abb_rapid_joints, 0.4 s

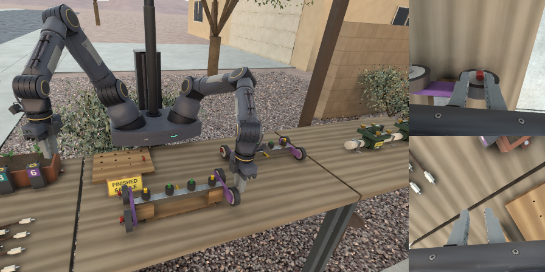R joints 21 14 -5 99 -19 59 -79, 395 -420 195, 0 0 -100, -88 48 0, 22. L joints 10 65 31 55 -51 74 -67, 638 179 93, 0 0 -100, 100 -1 0, 22. Torso joints 592. Base. Camera 1186 -211 641, -81 35 -47, 37 93 6
T_ROB_R: MoveAbsJ [21.1,14.1,-5.3,99.4,-19.5,58.8,-78.5], vmax, fine, tool0;
T_ROB_R: g_MoveTo 21.7;
T_ROB_L: MoveAbsJ [10.1,64.6,31.4,55.0,-50.5,74.3,-66.7], vmax, fine, tool0;
T_ROB_L: g_MoveTo 21.7;
Set_torso [591.9];
Set_base [0.0,0.0,0.0];

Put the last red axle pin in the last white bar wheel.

T_ROB_L: MoveAbsJ [8.9,55.6,33.9,70.7,-49.7,72.9,-56.1], vmax, fine, tool0;
T_ROB_L: g_MoveTo 25.7;
